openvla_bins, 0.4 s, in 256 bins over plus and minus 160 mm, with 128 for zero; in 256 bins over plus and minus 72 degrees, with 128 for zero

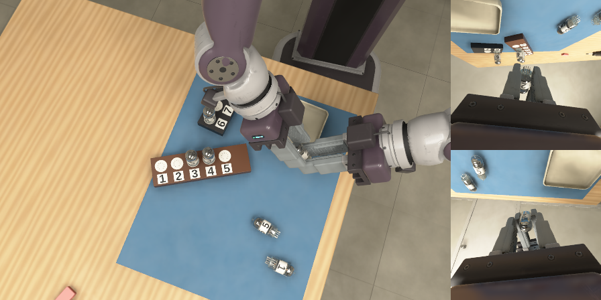R 112 -2 645, 53 53 67, 25 -85 47, 35. L 133 13 664, -83 15 53, -17 84 -51, 21. Camera 756, -1 -28 -96

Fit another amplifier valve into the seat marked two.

128 128 128 128 128 128 0 128 128 128 128 128 128 40
